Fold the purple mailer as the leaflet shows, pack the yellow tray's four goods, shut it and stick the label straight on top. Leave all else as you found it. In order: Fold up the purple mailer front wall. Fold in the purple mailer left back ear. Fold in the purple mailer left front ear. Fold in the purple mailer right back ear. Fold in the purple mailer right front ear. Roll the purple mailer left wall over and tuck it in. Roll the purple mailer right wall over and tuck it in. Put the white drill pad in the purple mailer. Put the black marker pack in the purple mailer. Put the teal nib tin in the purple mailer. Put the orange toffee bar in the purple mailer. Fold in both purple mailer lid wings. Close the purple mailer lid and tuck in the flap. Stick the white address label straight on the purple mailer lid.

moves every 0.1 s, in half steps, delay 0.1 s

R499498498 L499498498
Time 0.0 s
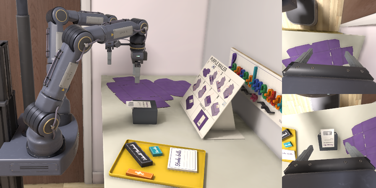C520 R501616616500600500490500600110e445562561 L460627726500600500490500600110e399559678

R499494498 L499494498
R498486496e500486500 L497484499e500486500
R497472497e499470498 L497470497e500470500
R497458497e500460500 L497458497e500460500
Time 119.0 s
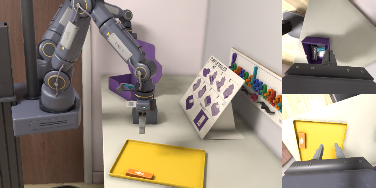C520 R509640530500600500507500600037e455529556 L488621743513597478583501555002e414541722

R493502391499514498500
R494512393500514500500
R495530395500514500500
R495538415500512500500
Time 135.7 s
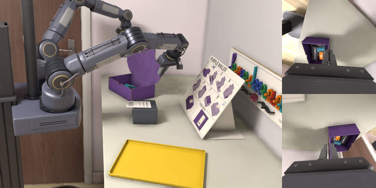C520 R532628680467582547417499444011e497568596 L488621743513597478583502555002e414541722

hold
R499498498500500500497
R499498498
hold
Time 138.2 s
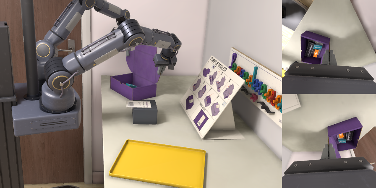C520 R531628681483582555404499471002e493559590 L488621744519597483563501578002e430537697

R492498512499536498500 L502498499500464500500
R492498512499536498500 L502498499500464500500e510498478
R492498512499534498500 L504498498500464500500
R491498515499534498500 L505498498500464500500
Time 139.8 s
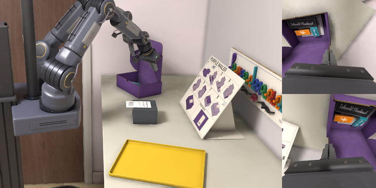C520 R527628696540582541429500570002e459539621 L495621744523597510459500591002e438539677

R497502523501532497500 L514500498501468497500
R488508508510518487500 L498506490507480486500e496496467
R479516492515506476500 L478512481515494476500e464470464
R474520485518500472500 L470518476519500469500e439450486
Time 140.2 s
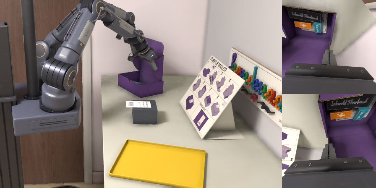C520 R526628700551579534446500584002e448542632 L497622744525595518440500580002e441541671

R476522486520500471500 L471520478519500469500e428446510
R482524488519500469500 L476522480519500469500e425450538
R484524489517500470500 L477526482517502470500e420454580
R488520492515500476500 L480524485514502476500
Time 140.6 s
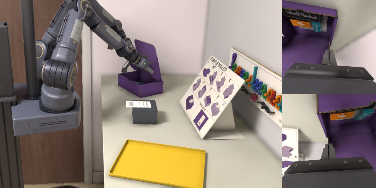C520 R522633697567559544446498584002e430547642 L491626740545583533439502579002e426530672

R489516496512500482500 L483522490511500484500e431488621
R492514497511500484500 L486518493508500488500e452506603
R494516496510500483500 L486520493509502485500e471514583
R493522494514500476500 L485526491513502481500e497524571
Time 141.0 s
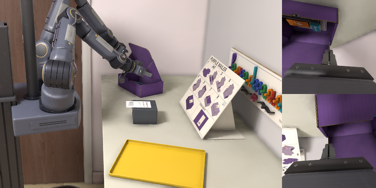C520 R520636696575543550446498584002e418559652 L488630738557571542440502580002e410526696

R492524493517500475500 L488528488514500476515
R495514494510500483500 L493518490508500483500
hold
hold
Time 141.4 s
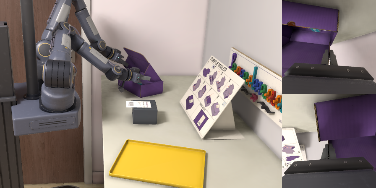C520 R519640695580526554445498583002e410577659 L486634737567556548440503580012e411531708

R498500496
hold
L492494493
R499500498502500499500 L468474477
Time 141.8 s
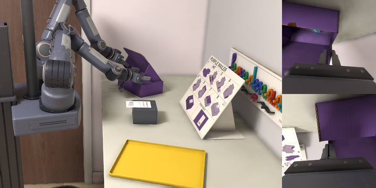C520 R519640695580526554445498583002e410577659 L486634736567557547441503580017e411531708

L444456473
L432462511
L432478554
L434490573
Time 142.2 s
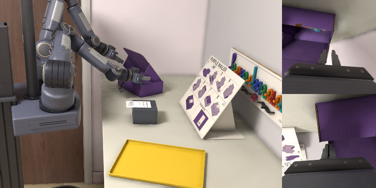C520 R518640695580526554445498583002e410577659 L476628735567557547441504580017e399526705

L440490566
L461492539
L483494516
hold
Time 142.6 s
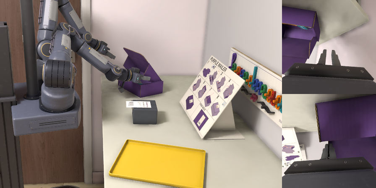C520 R518640696580526554445498583002e410577659 L465626747567557547440504580017e387525707

hold
hold
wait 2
L500498496
hold
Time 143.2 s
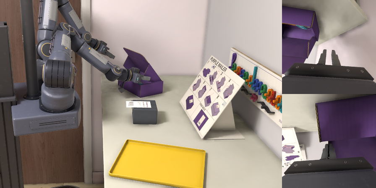C520 R518640695580526554445498583002e410577659 L464626748567557547440503580017e387525707

L500498496
hold
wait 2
L512482501502514510540
L526468508504526518540
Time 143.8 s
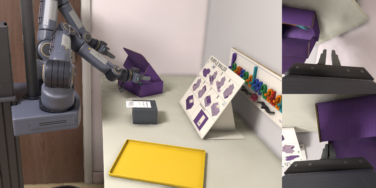C520 R518640695580526554445498583002e410577659 L464626748567557547441503580017e387525707

L531462510505530522540
L531464510505530522540
L530464508505530520531
L527462512504530523500
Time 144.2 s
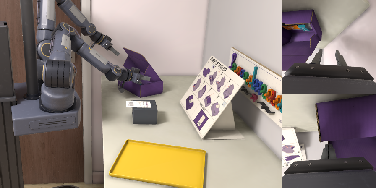C520 R519640695580526554445498583002e410577659 L470619750567566535459493591051e382524705

L526464510504530523500
L532462508505532520500
L530466504505530520500
L531466501505530522500
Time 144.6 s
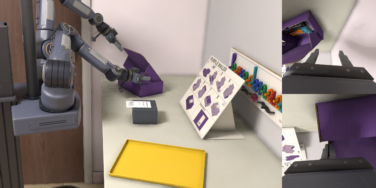C520 R518640695580526554445498583002e410577659 L477612754562575523482486597068e381526709

L534468493505530522500
L536472486503530521500
L535478476503530521500
L535484467505530522500
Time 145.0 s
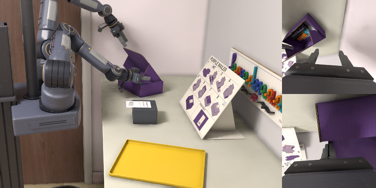C520 R518640695580526554445498583002e410577659 L484605753553584512507482598068e387528714

L532490459505530522500
L529496456505530520500
L528498455505530520500
L526498455505530520500
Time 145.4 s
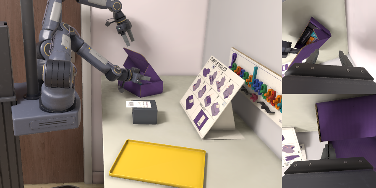C520 R518640695580526554445498583002e410577659 L491603746540591504532482593068e396531717

L526498455505530522500
L524498456505530522500
L526498455505530522500
L526500455505530520500
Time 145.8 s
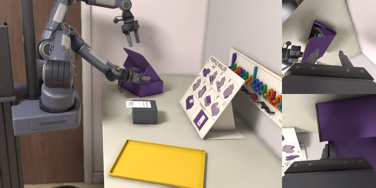C520 R518640695580526554445498583002e410577659 L497603738527596500552485584068e407535718

L526502455503530521500
L524504456504530523500
L521508460505528520500
L519512463506526517500
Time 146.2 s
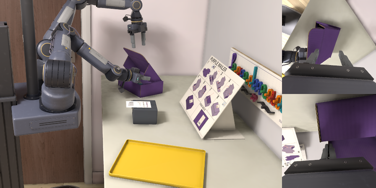C520 R518640695580526554445498583002e410577659 L502604729512599498572493570068e420540716

L511508475503516512500
L503502488501506506500
hold
hold
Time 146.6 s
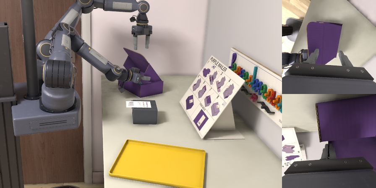C520 R519640695580526554445498583002e410577659 L506606723500600500582500558068e428544714

hold
L483514490
L466532482
L465540481
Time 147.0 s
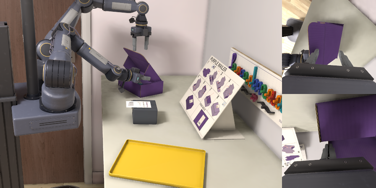C520 R519640695580526554445498583002e410577659 L505607722500600500582501557068e427543714

L472542482
L478548486
L479554487
L491552495
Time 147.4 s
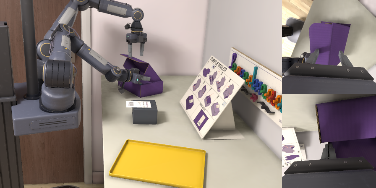C520 R518641696580524554444498583002e409578660 L498617718500600500582500558067e422541715

L506546504504502498483
L510540509510504487500
L510532507516504477470
R500496496 L504520505517502475500e475484498
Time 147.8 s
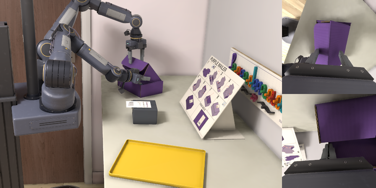C520 R518641696580525555444498583002e409578660 L500625719506600504582493556068e423542716

L505508502514502478500e479488498
L509504505515500480500
R501498497500502500515 L504502500512500484500
L502502499
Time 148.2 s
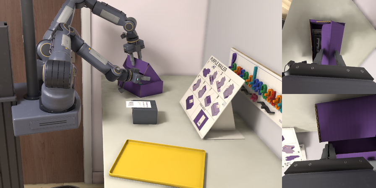C520 R518640695580525554444498583002e410577659 L501627720520597514581476554038e418538715

hold
hold
hold
hold
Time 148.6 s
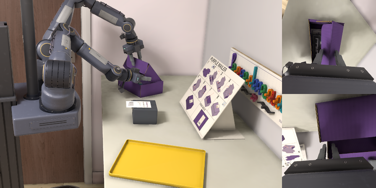C520 R519640695580526554445498584017e410577659 L501627721524596516580472553038e417537715

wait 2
R495498494
R474490481
R450482466 L501502497502500499500
R437478458
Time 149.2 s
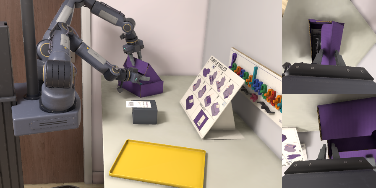C520 R517640694581526553445498584017e408576659 L501627721524596516580472553038e416537715

R445478456500498500500 L499502498503500497500
R482472449500484500500 L493512494510500487500
R516468438500470500500e590440490 L487524490517500475500
R534466434500464500500e619448491 L484530489522500471500
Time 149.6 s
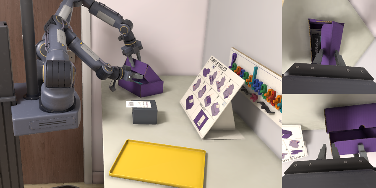C520 R508634683576526560439498579017e403568654 L500629720531593521577463552038e416536713

R531468438500466500500e617460487 L484530488520500471500
R519480459501478502500e577478490 L486526489516500473500
Re529496496 L489524490514500478500e521490453
L488524492515500480500e526500471
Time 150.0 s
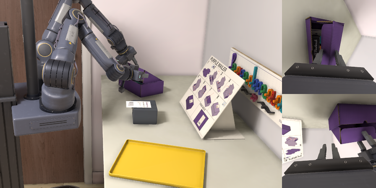C520 R513629673563526573425498566017e424559652 L498635718547582532568443546038e415531705

L489526494517500479500e527514501
L493522494513500479500e526522519
R499498498 L500512496507502486500
hold
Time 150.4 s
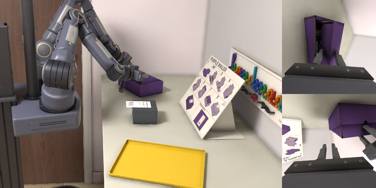C520 R513629673563526574424498565017e424559652 L495640717559570540558429539039e420533703

hold
L501498497
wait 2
R503496488511504506513 L502500504494500511500
R508494479522510514500 L504500505486500524506
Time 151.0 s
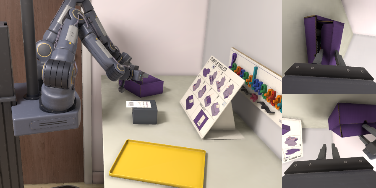C520 R513629673563526573424498565017e424559652 L496641717561569540557427538038e421534704

R511496475523512516500 L503496503483500525500
R511496475522512514500 L501494497484500523500e493494494
R510494478520510515500 L496496495486500522515
R510494478523512516500e529488487 L490500493484500527500
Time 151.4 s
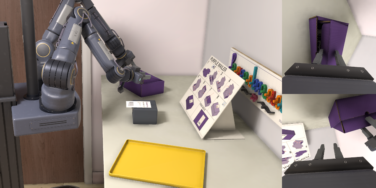C520 R515628669565522572430481569030e431556650 L497640718550580533567440544039e419531700

R512494473526514519500e531488486 L487500490480500529523
R511496471529514520500e534486483 L480508485483500525500
R511494471529514520500e537484479 L478514481489500516500
R513494470526514519500e534484478 L482522484494500507500
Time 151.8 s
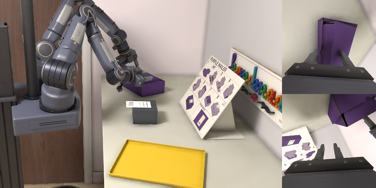C520 R518627663570517569442457569030e438553646 L494641716532592521577462551075e417534708

R513494470526514519500e533484476 L487530490
R513494470529514520500e532486475 L491536495
R514494472528514518500 L494532496
R511496471529514520500 L495530498
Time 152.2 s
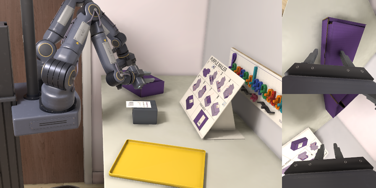C520 R521626657575514565457436564030e445549641 L492646714529594519578465552075e420535709

R514496472529514520500 L495528498500500504515
R516496471527514521500 L496500500
R515496474526514519500 L498466505
R511494471526514519500e519486474 L508440523
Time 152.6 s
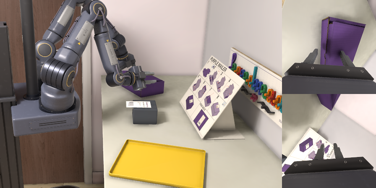C520 R523625652579513560472420554030e451546634 L492647714532592521577462551075e420535707

R508494470528514518500 L517432538
R510496469529514520500 L526438552
R513496470529514520500 L530446557
R511496471529514520500 L530446557
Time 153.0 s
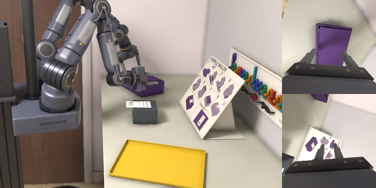C520 R527624645584513553492407536030e456543628 L496634722529594519578465552090e414534712

R510496474526514519500 L527450551
R508498479526514519500e507486473 L516468530
R506498484523512518500e504488479 L504490509
R501498488516508511500
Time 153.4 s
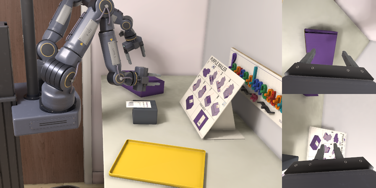C520 R529624640587516547509402516030e460539620 L501624733528594519578466552090e414536715

R499498494506504504500
hold
hold
R499498498500500500500
